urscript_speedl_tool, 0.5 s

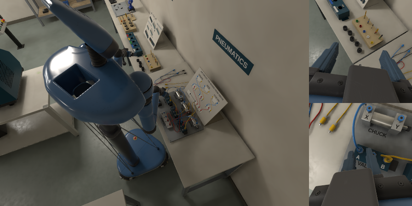R -15 1245 962, 37 82 44, 76 0 -64, 26. L -324 997 1267, 26 64 72, 94 0 -33, 94. Base. Camera 2134, -8 82 57, 100 10 0

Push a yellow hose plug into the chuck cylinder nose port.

speedl(in_tool([0.086, 0.109, -0.178, -0.08, 0.09, 0.21]), a=5) # right
rq_move(183) # right
speedl(in_tool([0.000, -0.001, -0.001, 0.00, 0.00, 0.00]), a=5) # left
rq_move(184) # left
set_base([0.000, 0.000, 0.000])
